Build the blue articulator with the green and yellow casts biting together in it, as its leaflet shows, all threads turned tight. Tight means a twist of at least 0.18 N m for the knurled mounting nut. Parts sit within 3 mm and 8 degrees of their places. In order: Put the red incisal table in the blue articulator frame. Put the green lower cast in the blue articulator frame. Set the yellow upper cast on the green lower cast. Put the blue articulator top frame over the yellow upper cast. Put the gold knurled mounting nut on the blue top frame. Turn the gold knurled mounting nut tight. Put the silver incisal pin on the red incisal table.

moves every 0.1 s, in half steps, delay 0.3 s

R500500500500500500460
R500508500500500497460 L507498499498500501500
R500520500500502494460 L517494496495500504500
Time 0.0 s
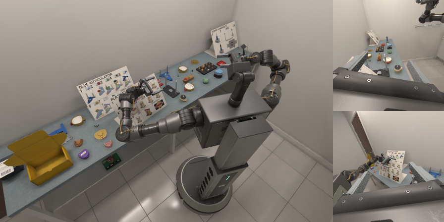C549 R587660491401510502503504600110e707684507 L487710493580507560555532423110e441724389

R500526500501502492500 L523492493492500506500
R501526502501502492460 L523494493492500506500
R501524502499502493460 L522494495494500505500
R500524503499502493468e505494496 L520496496494500505500
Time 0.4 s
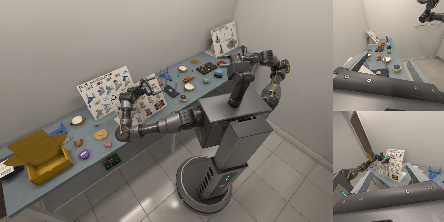C549 R587663491401513503504503600080e706684507 L489710493580510560554532422110e441723389

R500524503499502493500e509482489 L520494496494500505500
R498522501501502492500e520470486 L520494496493500504500
R495524494502500490500e526438472 L522494495493500504500
R496524495501500492500e541412452 L519496494494500505500
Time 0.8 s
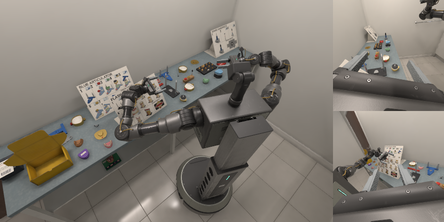C549 R586668491402518505505504600039e707683507 L493709492579516559553530421110e440721390

R502530509499504490500e540408445 L529494494491500508500
R508560525497508481500e520440465 L556488495483500514500
R507590536498510470500e492470496 L583484495476498521500
R506606547496510464500e475488516 L593486502471498525500
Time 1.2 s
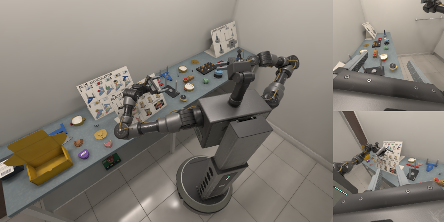C549 R586673491403524506507503600038e714669499 L498708491578522558552528419110e439719392

R504604554496510464500e464492523 L592490509468496524500
R505600561496512461500 L590490510468496524500e518440648
R508598564496512461500 L588494511471496525500e527414643
R511594569495510463500 L588496511471496525500e536398632
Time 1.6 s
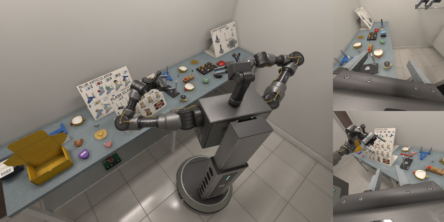C549 R587692500411544511514503599038e711665500 L515705491573543553550520416110e439712411

R514592572494510465500 L586500511470494526500e547386623
R518590577493510464500 L583504511471492527500e560382614
R521590577495510463500 L580506508471492527500e571380602
R525588573492510462500 L581510502472492526500e585380591
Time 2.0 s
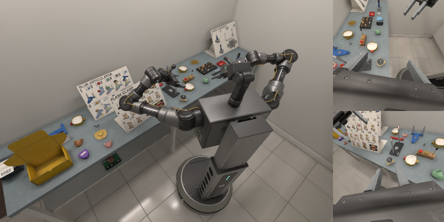C549 R589711513426565515521502598038e702664505 L532705493562565544550510414110e446694438

R530584569493510464500 L580512498472492526500e594384580
R533578564493510467500 L576514491475492526500e597390565
R534568555494508471500 L568512487478494524500e590402547
R528550539495506478500 L549508490485494516500e569430528
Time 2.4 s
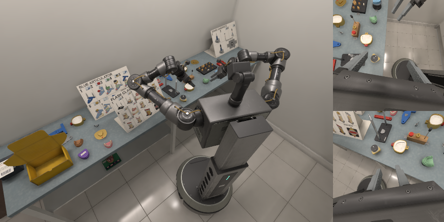C549 R592726526442580515527501596038e695665509 L546707494548581534553504416110e457677452

R517530523497504487500 L530504493489496509500e544456515
R506512508499502493500 L512502495
R501502502500502497500 L502500496498500501500
hold
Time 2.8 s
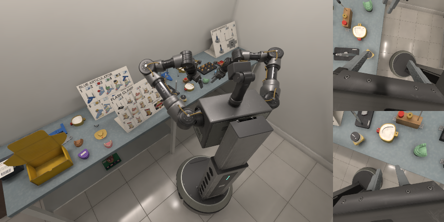C549 R599739536459590513532500595038e686666513 L559709493534591524557500418110e476656463

hold
R500500500
B504500505
L500500500 B515500519
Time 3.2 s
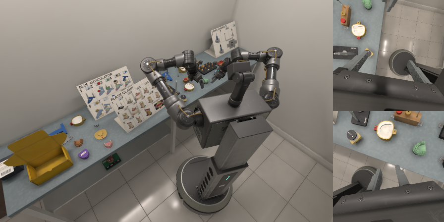C549 R599740537460591514533500595038e686666513 L559709492533591523557500418110e477655463

B530501538
R492504506 L491504508 B543502554
R488506510 L488506510 B551503563
B554503566
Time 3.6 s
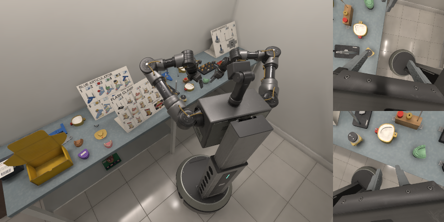C549 R591739541459590512528500596038e678666524 L554708494531591526562501421110e472655463

B552503563
B545502556
B533501542
R505498496 B519501524
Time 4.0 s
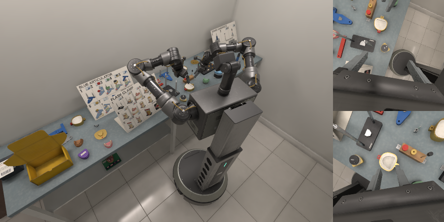C549 R554740559458591504509500600038e645666556 L526709506527591530575500434110e454655458

hold
R512496495 L509496495
hold
R503498500
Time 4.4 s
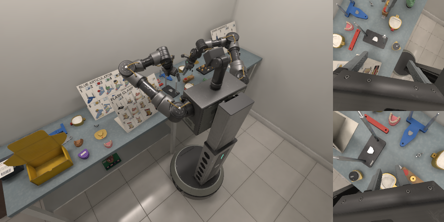C549 R538740564458591500501500600038e628666569 L514709509525591532580500440110e446655455

hold
hold
hold
hold
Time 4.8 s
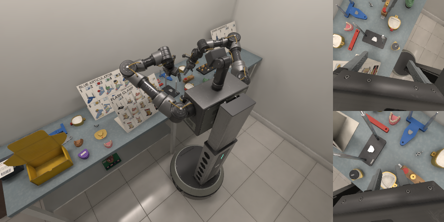C549 R540740564458591501501500600038e629666569 L515709509524591533580500440110e447655456

hold
hold
hold
R501506507500504500500
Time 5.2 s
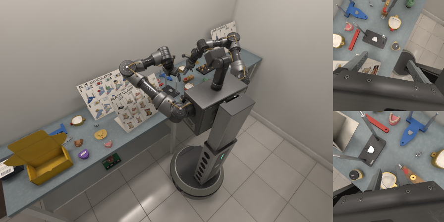C549 R540739563458591501501500600038e629666569 L515709508524591533580500440110e447655456

R507514518500508500500
R516530534500514500500
R520542548500520500500
R522554560500528500500
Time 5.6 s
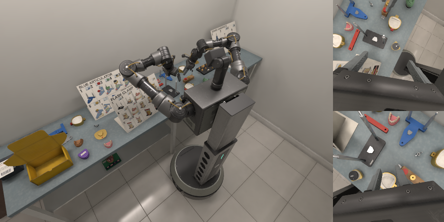C549 R540741565458591502504500600038e630667569 L515709508524591533580500440110e447655456

R523558564500528497500
R517556548500522497500
R509550526502512499500
R505540509
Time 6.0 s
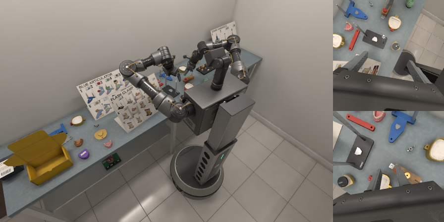C549 R544751576459591508520500598038e632673570 L515709509524591533580500440110e447655456

R503526503501502502500
R500514500
hold
R499502498
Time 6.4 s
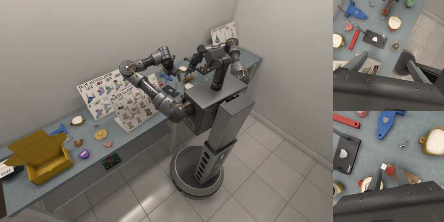C549 R545758580460591511525500597038e632678571 L515709509524591533580500440110e447655456

hold
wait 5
R503510500
R503522500499500498500
R504532502
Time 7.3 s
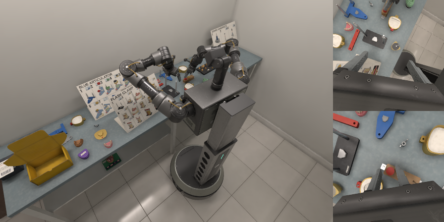C549 R545760579460591511526500597038e632679571 L515709509524591533580500440110e447655456

R503534500
R503532500
R502526499e498512501
R500514500e497500500
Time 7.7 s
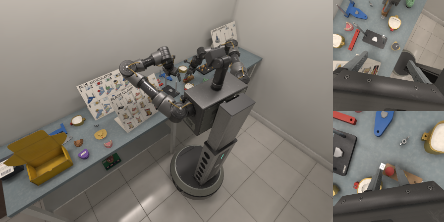C549 R546765580461591510526500597038e632682572 L515709509524591533580500440110e447655456

Re500498500
R500500500
R500498500500500500462
hold
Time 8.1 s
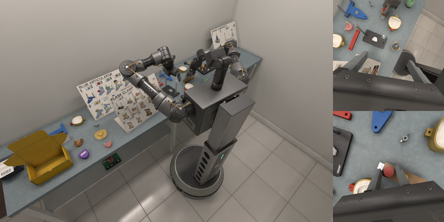C549 R546769580461591510526500597038e631684572 L515709509524591533580500440110e447655456

hold
hold
hold
hold
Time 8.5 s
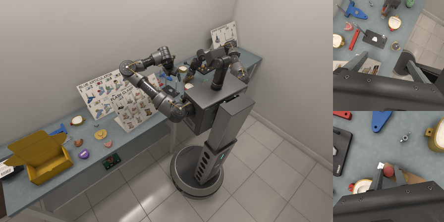C549 R546769580461591510526500597027e631684572 L515709509524591533580500440110e447655456

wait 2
R498492501
R498484501501500502500
R498472501
R497464500
R487454503500504500500
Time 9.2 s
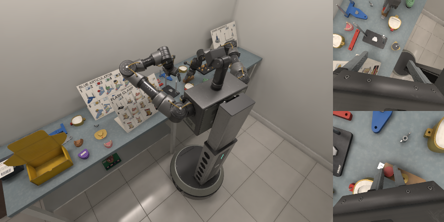C549 R546768580461591510526500597026e631684572 L515709509524591533580500440110e447655456

R470448505500510500500
R444442511500516500500
R422450514500518500500
R404468516500520500500
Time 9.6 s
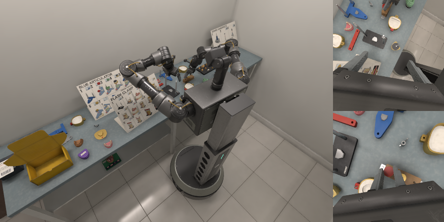C549 R543759580460591512528500596026e630678571 L515709509524591533580500440110e447655456

R396494517500522500500
R398522516500522500500
R407542514502520499500
R430556510503516500500
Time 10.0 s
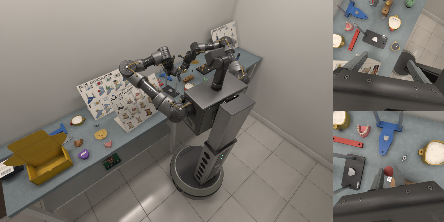C549 R526752583462591517541500591026e612675569 L515709509524591533580500440110e447655456

R453562506501512502500
R477552504
R493536501
R501516502
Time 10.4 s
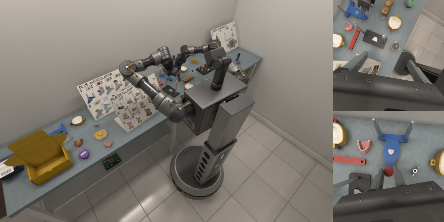C549 R511762585465591521551500586026e595682566 L515709509524591533580500440110e447655456

R503508500
hold
hold
hold
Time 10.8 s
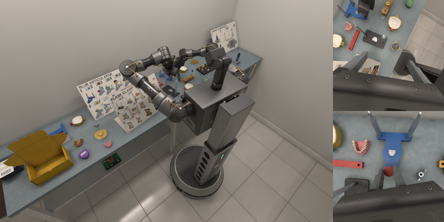C549 R510767586464591521552500586026e593685566 L515709509524591533580500440110e447655456

R500500500
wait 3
R502508499
R502516499499500498500e493504498
R503520500e493506498
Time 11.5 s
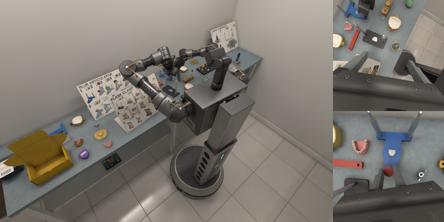C549 R510767586464591521552500586026e593685566 L515709509524591533580500440110e447655456

R501518502
R500518500
R500516500
R500514500
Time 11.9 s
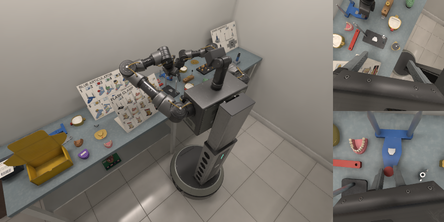C549 R511770586465591521552500586026e593687565 L515709509524591533580500440110e447655456

R500514500
hold
R500504500
hold
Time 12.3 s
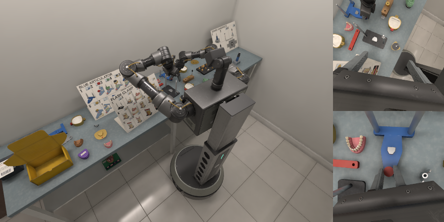C549 R511773586465591521552500586026e592688565 L515709509524591533580500440110e447655456

hold
R500504500500500500513
hold
hold
hold
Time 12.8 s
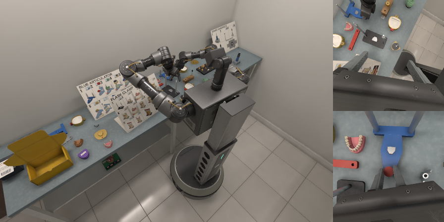C549 R511773586465591521552500586027e592689565 L515709508524591533580500440110e447655456

hold
hold
hold
R500492500
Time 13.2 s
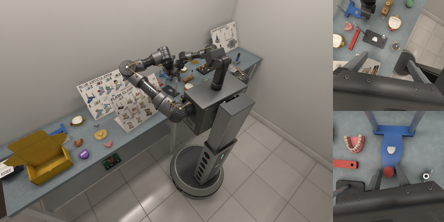C549 R511774586465591521552500586039e592689565 L515709509524591533580500440110e447655456

R500484500
R500474500
R503466497500502500540
R518454493499510498540
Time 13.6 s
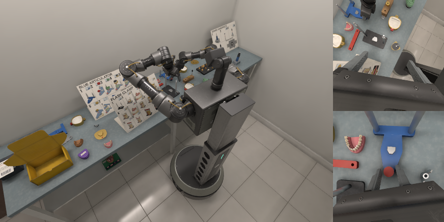C549 R510772586465591521552500586039e593688565 L515709509524591533580500440110e447655456

R535446486499518498540
R560440475499528498527
R579440467499532498500
R595448464499534498500
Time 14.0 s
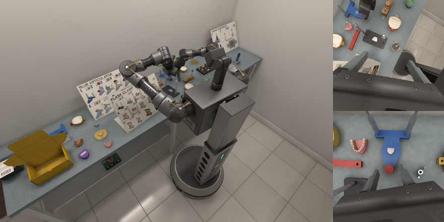C549 R514764584467591523557500582068e595683566 L515709509524591533580500440110e447655456

R606462468499534498500e563460509
R613476475500534497500e565454505
R615486481499532498500e567452501
R619494488497530497500e570454499
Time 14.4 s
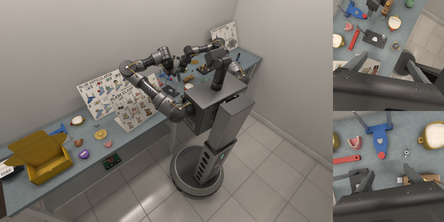C549 R531754578473592529574500568080e607675568 L515709509524591533580500440110e447655456

R621498494497530497500e577458498
R619504501497528497500e580476498
R620508506499528498500e587494500
R618510510499526498500e591506499
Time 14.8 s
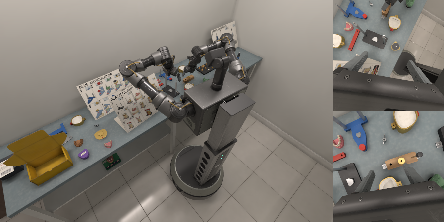C549 R554752575480592534586500551080e621666568 L515709509524591533580500440110e446655456

R620512511499526498500e595510495
R617516511497526500500e593514489
R613518509499526498500e592518488
R593524505499522498500
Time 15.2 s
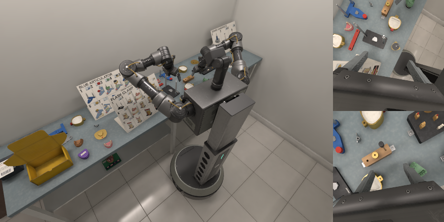C549 R577754577487592536594500534080e639666568 L515709509524591533580500440110e446655456

R571530503499516498500
R537532500
R513530500
R500520500
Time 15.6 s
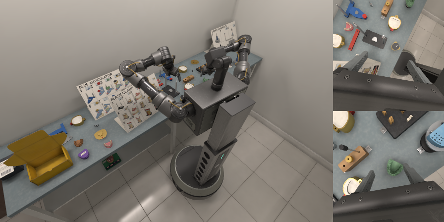C549 R596758578492593537598500520080e655670566 L515709509524591533580500440110e447655456

R498510501500502500500
R500502500
hold
hold
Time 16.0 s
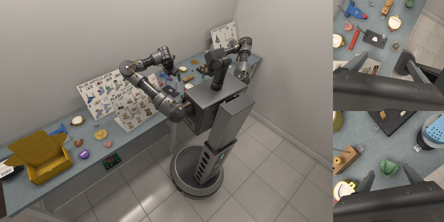C549 R598763578493593537598500519080e656674566 L515709509524591533580500440110e447655456

hold
R500508500
R500520500
R501532502
R501538502
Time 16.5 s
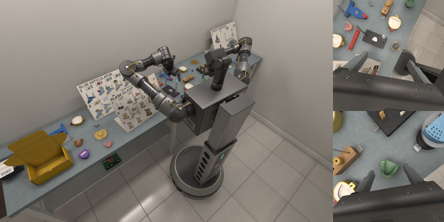C549 R598763578493593537598500518080e656674566 L515709509524591533580500440110e447655456

R501536502
R502532499
R502524499
R500520500
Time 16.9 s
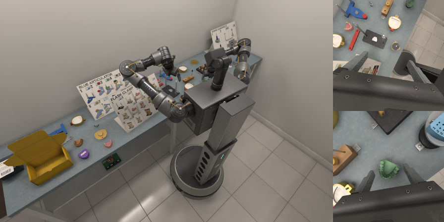C549 R598769579493593537598500518080e655678567 L515709509524591533580500440110e447655456

R500512500
hold
hold
R499498498500500500460
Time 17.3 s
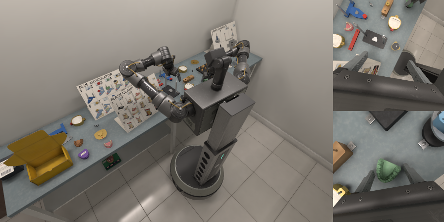C549 R598774579493593537598500518080e655681568 L515709509524591533580500440110e447655456

R499498498500500500460
R500500500500500500460
R500500500500500500460
R500500500500500500490
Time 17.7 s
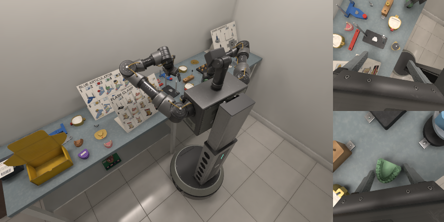C549 R598774578493593537598500518076e655681568 L515709509524591533580500440110e447655456

R500500500502500499490
R500500500500500500490
hold
R500500500500500500500
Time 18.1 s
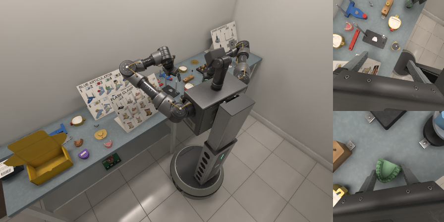C549 R598774578493593537598500518066e654681568 L515709509524591533580500440110e447655456

hold
hold
hold
hold
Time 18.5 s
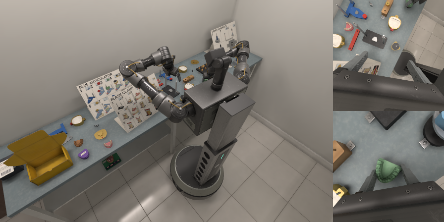C549 R598774578493593537598500518066e654681568 L515709509524591533580500440110e447655456

R500494500
R503488500e496484498
R501476502e505478496
R497468500500498500500
R480454501500490500500
R460442505500480500500
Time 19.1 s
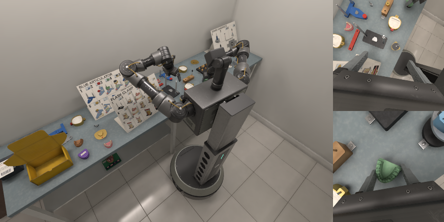C549 R598772579493593537598500518066e655679567 L515709509524591533580500440110e447655456

R437428506500468500500
R419422503500462500500
R403422501500458500500
R397430499500458500500e442452500
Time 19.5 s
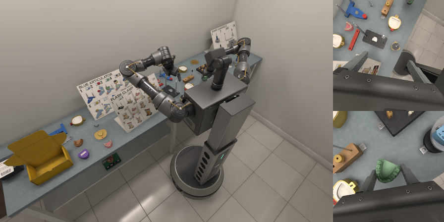C549 R592761580489593536595500530066e653673567 L515709509524591533580500440110e447655456

R394442498500460500500
R387450499500460500500
R382462503500460500500
R380476510500460500500
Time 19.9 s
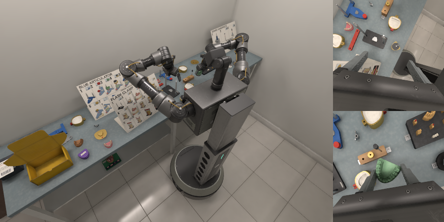C549 R572748580480593531583499555066e643664567 L515709509524591533580500440110e447655456

R381490517501460502500
R382502524500460503500e416508500
R387514530500464503500
R389524536501466502500
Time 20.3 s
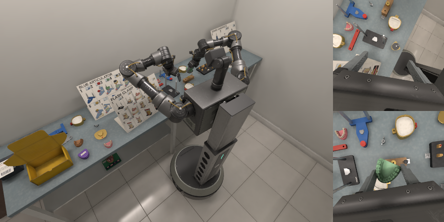C549 R549742581473593524565499576066e626662567 L515709509524591533580500440110e447655456

R393536538501468502500
R397544543501470502500
R403552543501472502500
R406558541501474502500
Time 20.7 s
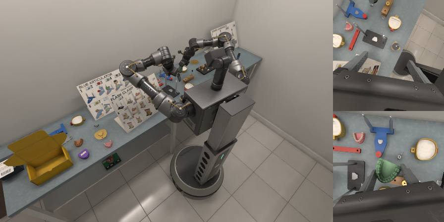C549 R526747588467593516544500590066e608667567 L515709509524591533580500440110e447655456

R415560536501478502500
R427558531503482500500
R454548520503490500500
R479536510
